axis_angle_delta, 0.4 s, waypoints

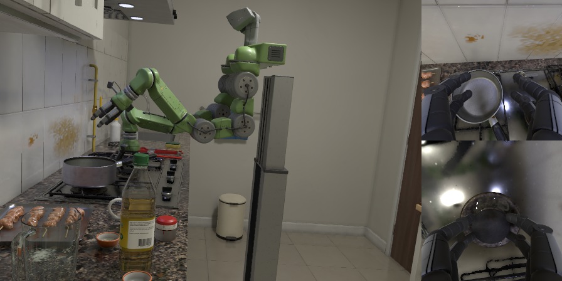R 561 56 23, 0 0 -100, 98 -18 0, 53, tips 18 -36 146, 18 32 146, -18 33 146, -18 -37 147. L 645 274 274, 70 -6 -71, -9 -100 0, 74, tips 18 45 147, 18 -45 147, -18 -45 147, -18 45 147. Base. Camera 296 1785 441, -6 -99 -14, -100 5 8

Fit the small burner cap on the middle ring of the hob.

right position: 0.0 -0.1 0.2; gripper: 3.8; thumb: 0.0 0.7 -0.1; index: 0.0 -1.3 -0.3; middle: 0.0 -1.5 -0.3; ring: 0.0 1.8 -0.4
left position: 0.0 0.0 0.0; rotation: 0.42 -0.91 0.01 0.1; gripper: 7.4; thumb: 0.0 0.0 0.0; index: 0.0 0.0 0.0; middle: 0.0 0.0 0.0; ring: 0.0 0.0 0.0
base: 0.0 0.0 0.0
